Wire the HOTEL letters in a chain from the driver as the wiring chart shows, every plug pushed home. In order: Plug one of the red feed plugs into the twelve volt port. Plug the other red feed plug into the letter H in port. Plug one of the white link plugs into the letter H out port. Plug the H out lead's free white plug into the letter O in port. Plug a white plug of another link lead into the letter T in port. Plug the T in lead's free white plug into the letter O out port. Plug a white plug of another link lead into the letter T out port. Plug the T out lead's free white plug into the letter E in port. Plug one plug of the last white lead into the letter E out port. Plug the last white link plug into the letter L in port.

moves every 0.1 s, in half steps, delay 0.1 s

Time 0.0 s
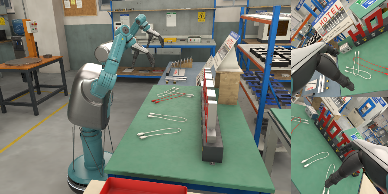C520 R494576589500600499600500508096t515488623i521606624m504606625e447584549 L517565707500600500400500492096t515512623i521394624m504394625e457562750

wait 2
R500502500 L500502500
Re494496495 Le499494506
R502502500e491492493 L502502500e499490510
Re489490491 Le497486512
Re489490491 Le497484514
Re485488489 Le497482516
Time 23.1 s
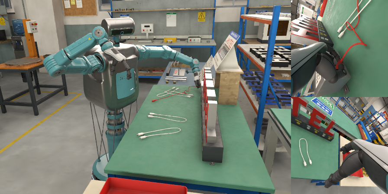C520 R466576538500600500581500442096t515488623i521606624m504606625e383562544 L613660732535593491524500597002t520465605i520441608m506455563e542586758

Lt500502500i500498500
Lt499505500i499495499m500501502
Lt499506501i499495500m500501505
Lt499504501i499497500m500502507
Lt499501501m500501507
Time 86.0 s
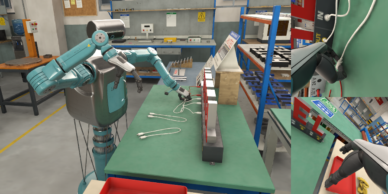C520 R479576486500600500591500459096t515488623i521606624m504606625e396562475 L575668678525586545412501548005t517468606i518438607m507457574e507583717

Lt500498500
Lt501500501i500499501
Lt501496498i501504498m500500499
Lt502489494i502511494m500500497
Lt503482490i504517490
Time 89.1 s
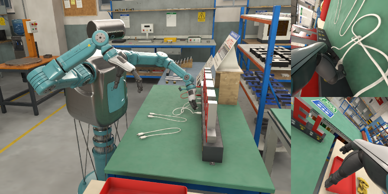C520 R479576486500600500591500460096t515488623i521606624m504606625e396562475 L583661619539591491524500597002t518465606i518442607m507455562e527588693

Lt500492496i502508496
Lt500493496i502507496
hold
Lm500500501
hold
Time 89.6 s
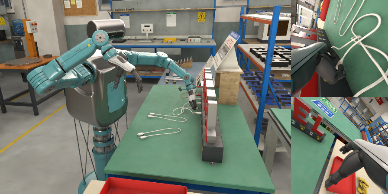C520 R479576486500600500591500459096t515488623i521606624m504606625e396562475 L583662619540591491524500597002t518465606i519442607m507455561e527588693

hold
L504494500
L506490499500498500500
L512492497
L514498495
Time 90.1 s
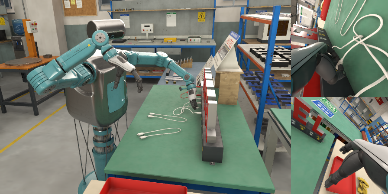C520 R479576486500600500591500459096t515488623i521606624m504606625e396562475 L584660619540591491523500597002t518465606i519442607m507455562e527588693

L516500495
L512500497
L510500499
L510500499
Lt501492496i501508495
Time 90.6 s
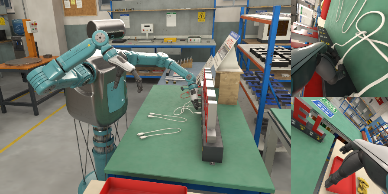C520 R479576486500600500591500460096t515488623i521606624m504606625e396562475 L587660618539591491523500597002t518465606i519442607m507455562e528589691

Lt501490495i501510494
Lt501488494i501512493
Lt501486492i502514492
Lt501484491i503515491
Lt502482489i504517489
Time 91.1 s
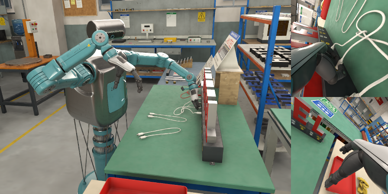C520 R479576486500600500591500459096t515488623i521606624m504606625e396562475 L587660618540591491523500597002t518465606i518442607m507455562e528589690

hold
L506498501t502481489i503518488
L508498501
L512498501
L514498501
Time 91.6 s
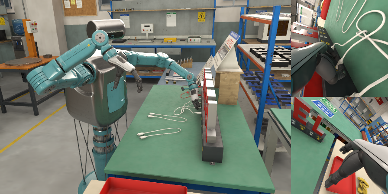C520 R479576486500600500591500460096t515488623i521606624m504606625e396562475 L587660618539591491523500597002t519465606i519442607m507455562e529589690

L516498501
L516498501
L518498502
L520498502
L520496502
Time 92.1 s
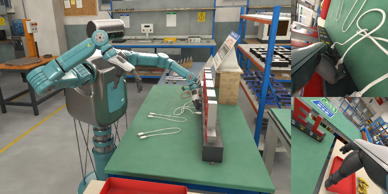C520 R479576486500600500591500460096t515488623i521606624m504606625e396562475 L588661618539592491524500597001t520464605i519442607m507455562e529590689

L520494502
L514496501
hold
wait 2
L508498501t500491496i502510495
L504498500t500499500i500501500
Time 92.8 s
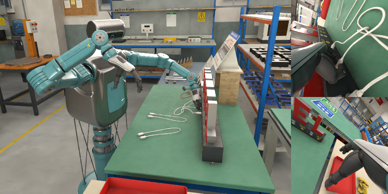C520 R479576486500600500591500460096t515488623i521606624m504606625e396562475 L589660618539592491524499597001t519464605i519441607m507455562e529590688

L502500500t500501500i500499500
Lt500502500i499498500
Lt500502501i499498500
Lt499503500i499498499
Lt499506500i499495500m500501505
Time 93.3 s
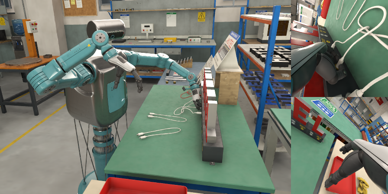C520 R479576486500600500591500459096t515488623i521606624m504606625e396562475 L590660618540591491523500597005t520466606i519439608m507455562e529590689

Lt498505500i499496500
Lt499503501m500501510
L493494505500496500500i499499500m499500508
L481482512500490500500t499500500m499499508
L472476522500480500500m500500504
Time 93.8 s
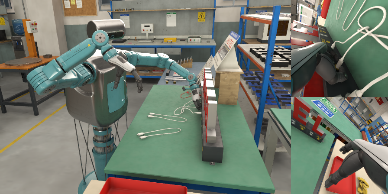C520 R479576486500600500591500459096t515488623i521606624m504606625e396562475 L589660618540591491522500598012t518472607i518435607m506456572e529589689

L467480529500468498500m500500501e482446543
L467484531500462498500e483438537
L467488531500462500500m500500499e481452532
L467492529500462502500e475484538
L469492529500464500500e473510538
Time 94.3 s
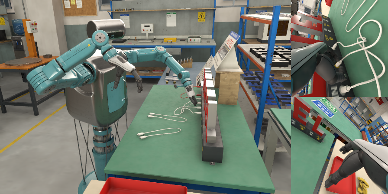C520 R479576486500600500591500459096t515488623i521606624m504606625e396562475 L581655626542591503495499600012t517472606i518434608m506456575e524577699

L469492535500458500500e466522543
L464492545500450498500e462520543
L461492551500444498500
L459490551500442496500
L459494551500442498500
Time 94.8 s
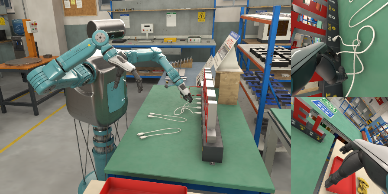C520 R479576486500600500591500460096t515488623i521606624m504606625e396562475 L572653637538590519456499590012t517472606i518434608m506456575e515581710

L461494551500444498500
L459496551502444498500
L459496551502444498500
L459498551502444500500
L459500553504444500500
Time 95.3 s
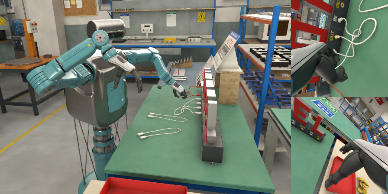C520 R479576486500600500591500459096t515488623i521606624m504606625e396562475 L561651651526590536418501557012t517472606i518434608m506456575e511583714

L459500553504444500500
L459500551504444500500
L459500553504442500500
L459500553504442502500e509496495
L459502553504444502500e506492497
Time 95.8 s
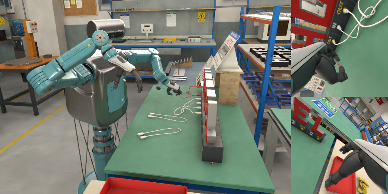C520 R479576486500600500591500459096t515488623i521606624m504606625e396562475 L549651665505589546400501509012t517472606i518434608m506456575e511584714

L461500551504444502500
L459502553502444502500
L459502553502444502500
L461502553504444502500
L461502553504444502500
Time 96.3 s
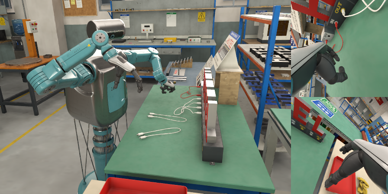C520 R479576486500600500591500459096t515488623i521606624m504606625e396562475 L537651679481588543408500460012t517472606i518434608m506456575e510583715

L461502553502444502500
L461502553502444502500
L461502553502444502500
L461502553502444502500
L461502555502444502500
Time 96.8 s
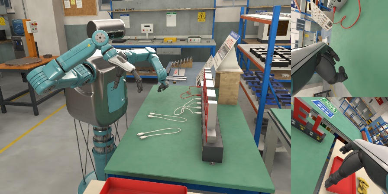C520 R479576486500600500591500460096t515488623i521606624m504606625e396562475 L526652692461587529440500420012t517472606i518434608m506456575e504582720

L461502555502444502500
L463502551502448502500
L468502545500452502500
L470502541500466502500
L470502540500482502500
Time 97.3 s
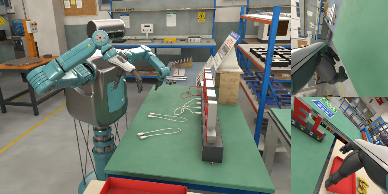C520 R479576486500600500591500460096t515488623i521606624m504606625e396562475 L516652704450586508484500401012t517472606i518434608m506456575e494579725

L477502530
hold
L500500504
hold
hold
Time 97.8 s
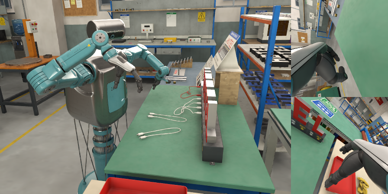C520 R479576486500600500591500459096t515488623i521606624m504606625e396562475 L512652710449586504492500400012t517472606i518434608m506456575e488577728

B500499500
B501491497
B503478492
B506463488
B507451484
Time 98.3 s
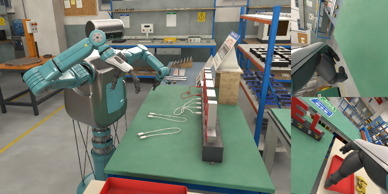C520 R476575480500600499591500458096t515488623i521606624m504606625e394562471 L512653704449586504491499400012t517472606i518434608m506456575e488577723

B508444482
B508443482
B508446483
L500500500 B506453485
B505465488
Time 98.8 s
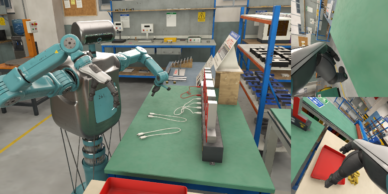C520 R458576447500600500588500452096t515488623i521606624m504606625e376562445 L509652668449586508484500401012t517472606i518434608m506456575e487577690

B503479493
B502491497
B503490496
B506478492
B509463487
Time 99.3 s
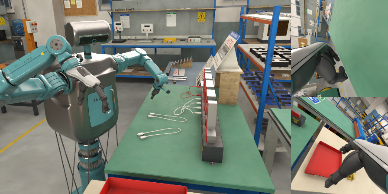C520 R452575437499600499587500450096t515488623i521606624m504606625e368562434 L508653656449586509482499402012t517472606i518434608m506456575e486577676

B512451483
B514445481
B514444481
B513448482
B511456484
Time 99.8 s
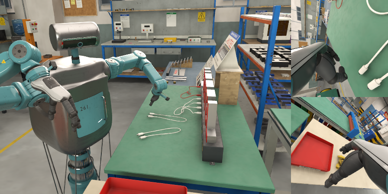C520 R434576406500600500583500444096t515488623i521606624m504606625e353562412 L505652621450586513475500403012t517472606i518434608m506456575e485577646

B508467488
B505482493
hold
hold
hold
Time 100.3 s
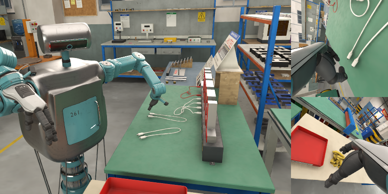C520 R426576393500600500581500442096t515488623i521606624m504606625e342562399 L503652606451586514472500404012t517472606i518434608m506456575e484577628

hold
hold
hold
hold
L500516500
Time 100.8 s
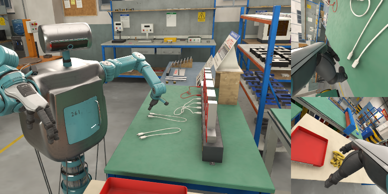C520 R426576394500600500581500442096t515488623i521606624m504606625e343562399 L503652606451586514472500404012t517472606i518434608m506456575e484577628

L500532498
L500542498
L500544498
L500542500
L500538498
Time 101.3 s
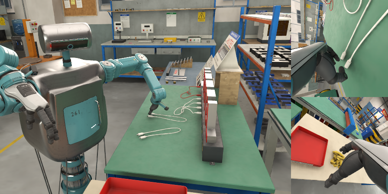C520 R426576393500600500581500442096t515488623i521606624m504606625e343562399 L503661606450586514472500404012t517472606i518434608m506456575e487579626

L501528494
L497520490
L495514490
L497512490
L499512492
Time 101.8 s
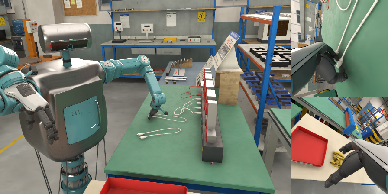C520 R426576393500600500581500442096t515488623i521606624m504606625e343562399 L503667604451586514472500404012t517472606i518434607m506456575e491581623

L499514494
L498510496
Lt500498501i500502501
Lt500496501i500504501
Lt501496501
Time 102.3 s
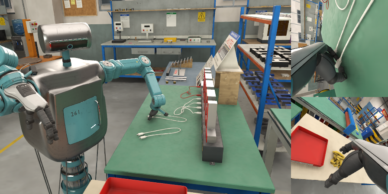C520 R426576393500600500581500442096t515488623i521606624m504606625e343562399 L503669603451586515472501404011t517471606i517434607m506456575e492582622

hold
Li500504501
hold
Lt501498500i500504501
hold
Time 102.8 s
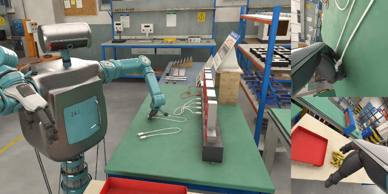C520 R426576393500600500581500442096t515488623i521606624m504606625e343562399 L503669603451586515472500404005t517467606i518437606m506456574e492582622

Lt501498501i500504502
Lt501498501
Lt501502500i500499501
Lt502495497i501505498m500500498
Lt502488493i502512494m500500497
Lt503482490i503517491m500500497
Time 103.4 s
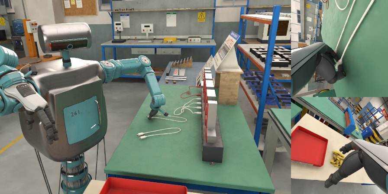C520 R426576393500600500581500442096t515488623i521606624m504606625e343562399 L503669603451586514472500404003t517466605i518439606m506456574e492582622

L500508498m500500497
Lm500500497
Lt502483490i502517491m500500497
Lt502484491m500500497
Lm500500497
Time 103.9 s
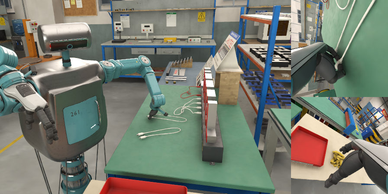C520 R426576393500600500581500442096t515488623i521606624m504606625e343562399 L502668604451586515473501404000t518463605i520440606m506456569e492582622

hold
L510506499498506502500i502517491m500500497
L526500504498512502500
L539492508498524500500
L545484508498540500500i503517490m500499498
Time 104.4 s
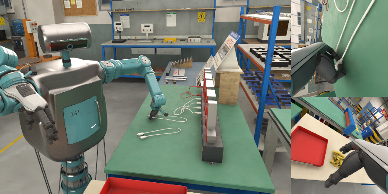C520 R426576393500600500581500442096t515488623i521606624m504606625e343562399 L505668604451586516469500405000t518463605i519440607m506456565e493582622

L544480506498552498500t502487492i502514492
L546482500498556498500t501491495i501510494m500499498
L547484496498556498500t501489494i501512493
L547484494498556498500t502488493i500513492
L547484490496556498500t503485492i503515491
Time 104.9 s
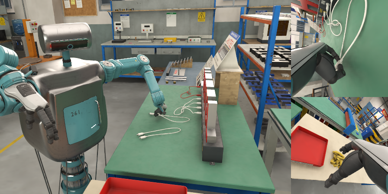C520 R426576393500600500581500442096t515488623i521606624m504606625e343562399 L517664605463587534432500427001t517464605i518441607m506455562e490580624

L547484488496556498500t503483490i504516489
L546486484496556498500
L544488482498556498500t503482490i503518489
L542488478498556498500e478494516
L542490476496556500500
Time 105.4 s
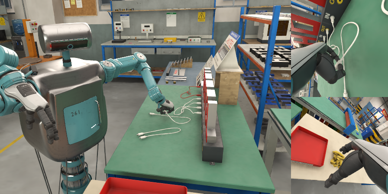C520 R426576393500600500581500442096t515488623i521606624m504606625e343562399 L530660602485588545405499470001t517464605i518441607m506455562e485577627

L542490476496556500500
L541490474496556500500
L539490471496554500500
L539490469496554500500
L537492467496556500500
